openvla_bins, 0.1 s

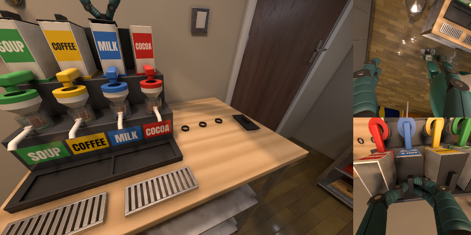R -191 -268 301, -12 75 65, -94 12 -32, 7, tips 0 -15 145, 12 9 146, -12 9 146. L -364 26 -187, 0 85 52, 79 -32 52, 126, tips 0 75 145, 12 -74 147, -12 -74 147. Base. Head -38 31. Camera 286, 0 -85 -52

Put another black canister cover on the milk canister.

127 130 129 128 130 125 0 128 128 128 128 128 128 128 128 128 128 128 128 128 128 128 255 128 128 128 128 128 128 128 128 128 128 128 128 128 128
